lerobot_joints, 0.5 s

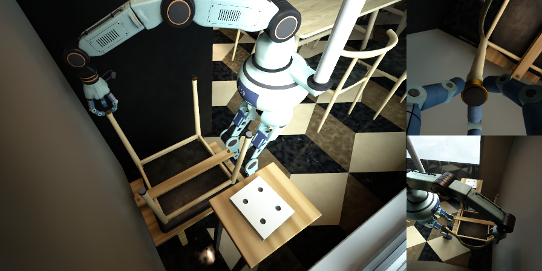R joints 16 64 44 2 66 -104, 655 -188 106, 0 0 -100, 5 100 0, 26, tips 0 -21 146, 19 9 147, -18 11 146. Torso joints 300. Base. Camera 619 564 740, -29 -53 -79, -86 51 -2
{"j1.pos": 15.7, "j2.pos": 64.0, "j3.pos": 43.9, "j4.pos": 1.8, "j5.pos": 66.0, "j6.pos": -103.6, "grip.pos": 18, "thumb_x.pos": 0.0, "thumb_y.pos": -20.6, "thumb_z.pos": 146.0, "index_x.pos": 18.7, "index_y.pos": 9.5, "index_z.pos": 146.6, "middle_x.pos": -18.0, "middle_y.pos": 11.0, "middle_z.pos": 146.3, "t1.pos": 300.3, "forward.pos": 0.0, "left.pos": 0.0, "turn_left.pos": 0.0}

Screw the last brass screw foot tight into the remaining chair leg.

{"j1.pos": 15.8, "j2.pos": 64.4, "j3.pos": 43.0, "j4.pos": 2.1, "j5.pos": 66.8, "j6.pos": -40.3, "grip.pos": 7, "thumb_x.pos": 0.0, "thumb_y.pos": -8.1, "thumb_z.pos": 140.5, "index_x.pos": -2.1, "index_y.pos": -0.4, "index_z.pos": 135.6, "middle_x.pos": -0.6, "middle_y.pos": -0.3, "middle_z.pos": 136.8, "t1.pos": 300.4, "forward.pos": -0.1, "left.pos": 0.1, "turn_left.pos": 0.0}
